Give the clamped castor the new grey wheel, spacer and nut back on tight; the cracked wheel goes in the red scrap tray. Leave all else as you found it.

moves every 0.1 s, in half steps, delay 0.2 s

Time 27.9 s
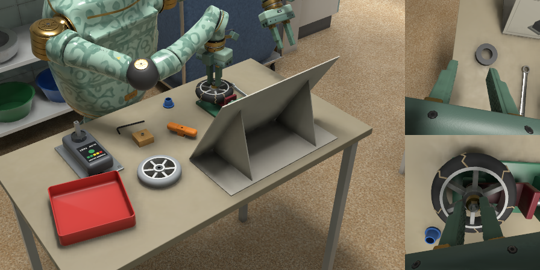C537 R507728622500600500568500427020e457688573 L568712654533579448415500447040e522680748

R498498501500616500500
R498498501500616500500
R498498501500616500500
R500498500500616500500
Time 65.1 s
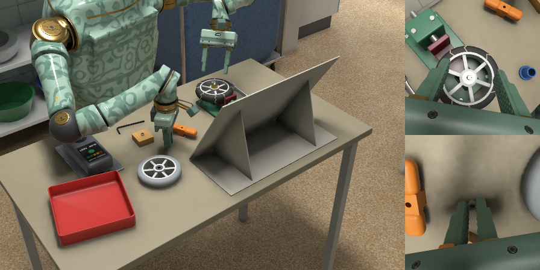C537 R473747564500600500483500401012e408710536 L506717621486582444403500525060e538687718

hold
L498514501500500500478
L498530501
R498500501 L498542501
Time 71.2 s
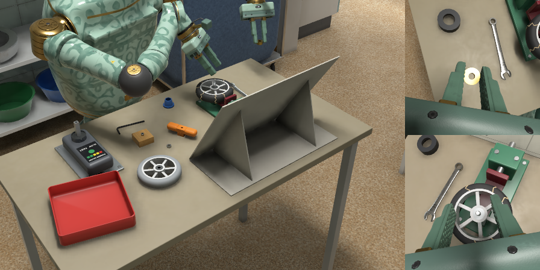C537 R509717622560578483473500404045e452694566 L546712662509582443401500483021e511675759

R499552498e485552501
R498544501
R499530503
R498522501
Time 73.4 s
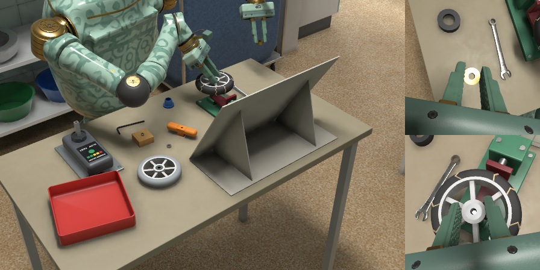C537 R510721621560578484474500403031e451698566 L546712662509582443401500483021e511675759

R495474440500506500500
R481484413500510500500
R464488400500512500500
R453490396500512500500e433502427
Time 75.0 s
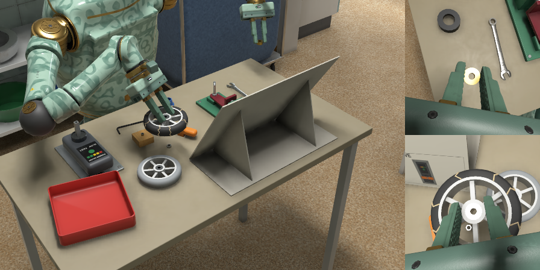C537 R471714548552578466444500417031e387698528 L546712662509582443401499483021e511675759

R428504407500516500500
R427504410500516500500
R425504410498514501500
R423506411498514501500
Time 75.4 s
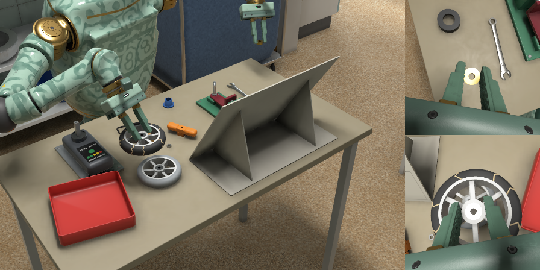C537 R456715528548579460435501424031e364694531 L546712662509582443401499483021e511675759

R421508412498516501500
R420510416500516500500
R419514423500514500500
R421516435500514500500
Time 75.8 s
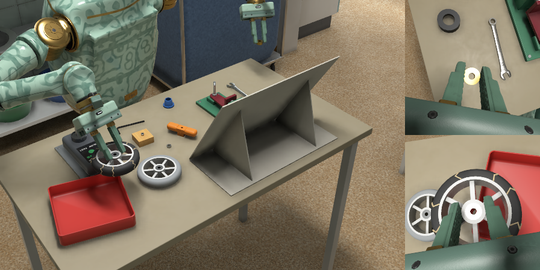C537 R442717512543578456429500430031e349686536 L546712662509582443401499483021e511675759

R427518452500512500500
R444518476500508500500
R464514496
R482508504
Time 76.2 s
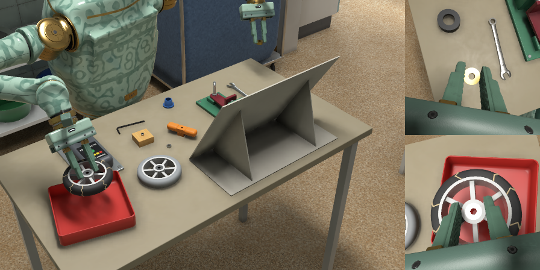C537 R427721499539578452423500436031e336673544 L546712662509582443401500483021e511675759

hold
hold
R501498502
hold
hold
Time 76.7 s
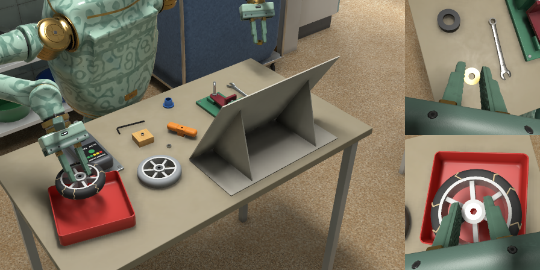C537 R423722499539579452422500437031e333669547 L546712662509582443401500483021e511675759

R501498502
hold
R501498502
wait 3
R507506491
R517516481
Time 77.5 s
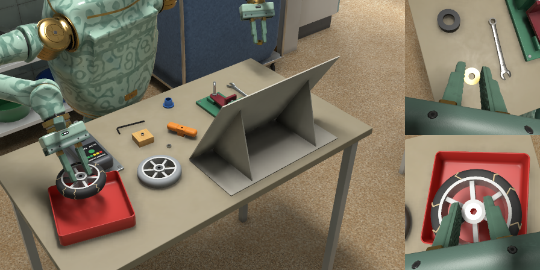C537 R424722500539579452422500437031e334669546 L546712662509582443401500483021e511675759

R524534472497502499500
R526546467
R518552479
R507548491
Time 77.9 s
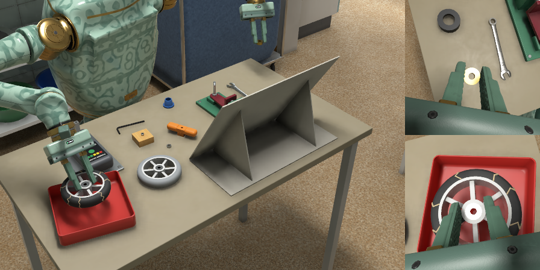C537 R427728495539578451422500437031e337674543 L546712662509582443401500483021e511675759

R500536500
R498524501
R499516503
R498510501
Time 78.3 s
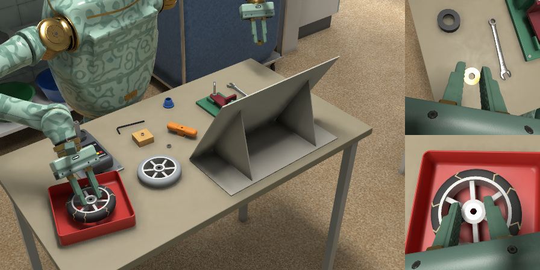C537 R429737493539578451422500438031e340680541 L546712662509582443401500483021e511675759

R498504501
hold
R501498502
hold
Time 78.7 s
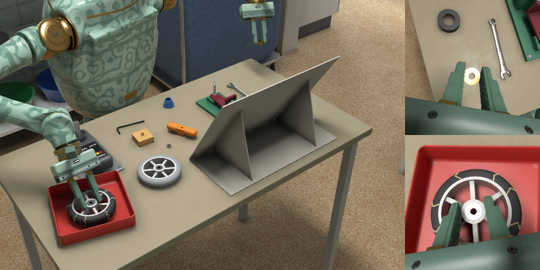C537 R429739493539578451422500438031e340680540 L546712662509582443401500483021e511675759

hold
R500502500
R498506501
R498508501
R498506501
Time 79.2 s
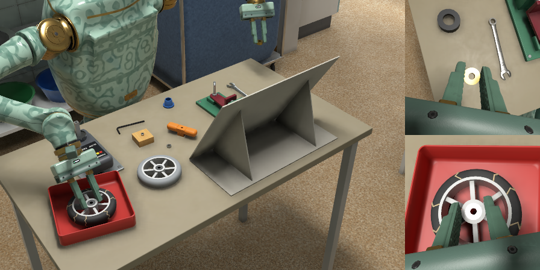C537 R429739493539578451422500438031e340681540 L546712662509582443401500483021e511675759

R499508503
R499512503
R500498500
hold
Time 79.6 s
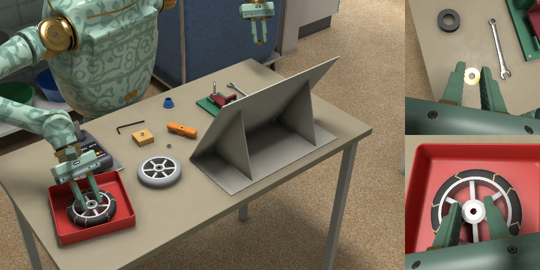C537 R429740493539577450422500438031e340681540 L546712662510582443401500483021e511675759

R500498500
hold
hold
hold
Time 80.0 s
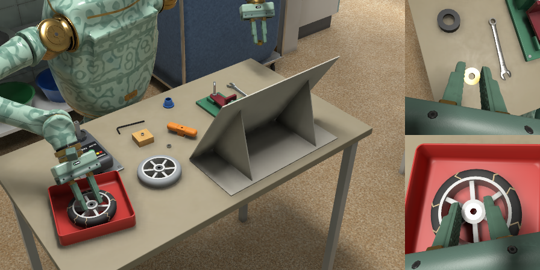C537 R429740493539578451422500438031e340681540 L546712662509582443401500483021e511675759

R500500500500500500514
hold
hold
hold
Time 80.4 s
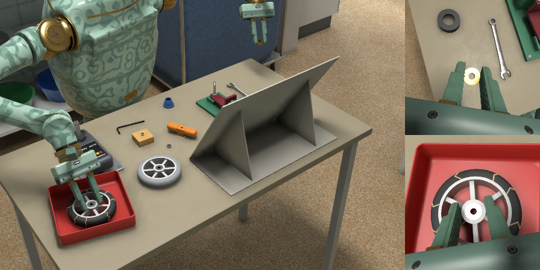C537 R429740493539578451422500438045e341681540 L546712662509582443401500483021e511675759

R498494501
R498482501
R501468502
R501456502
R505452507
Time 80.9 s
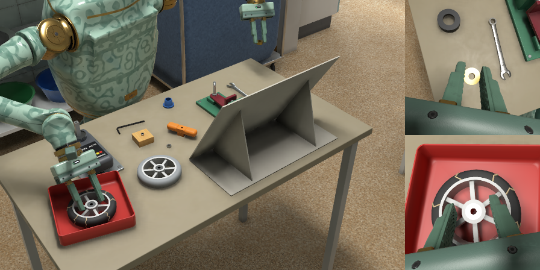C537 R429739493539578451422500438045e340680540 L546712662509582443401500483021e511675759

R517460517500498500500
R535472532
R554482548500496500500
R566488563502494499500
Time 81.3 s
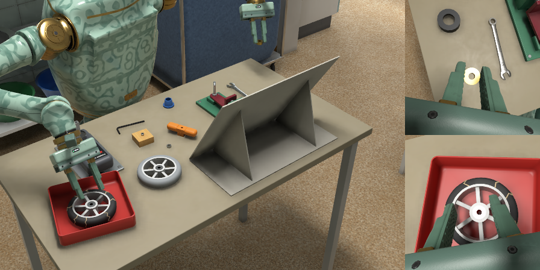C537 R432730495539578451422500437045e341680540 L546712662510582443401500483021e511675759

R572492569500494500500
R575498571500494500500
R575502571500494500500
R573506571500494500500
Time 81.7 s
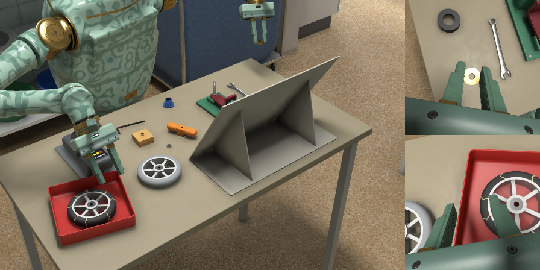C537 R445728508541578453425500434045e353693534 L546712662510582444401500483021e511675758

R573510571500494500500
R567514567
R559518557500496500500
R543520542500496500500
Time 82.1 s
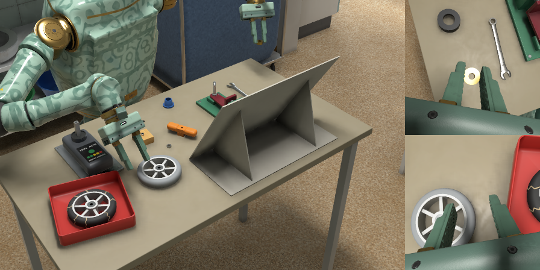C537 R461729523543578455427500431045e371704532 L546712662510582444401500483021e511675758

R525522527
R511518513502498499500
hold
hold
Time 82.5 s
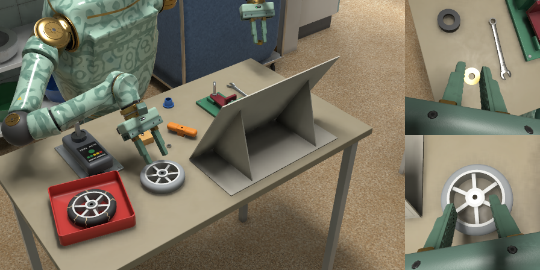C537 R469734531543578455429500430045e379709532 L546712662509582443401500483021e511675759

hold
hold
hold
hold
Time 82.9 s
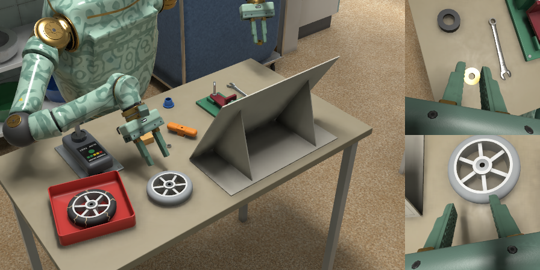C537 R469734531544578456429500430045e379709532 L546712662509582443401500483021e511675759

hold
R503490490
R509482478
R522482456497498499500
R532486435497496499500
R536496425497496499500
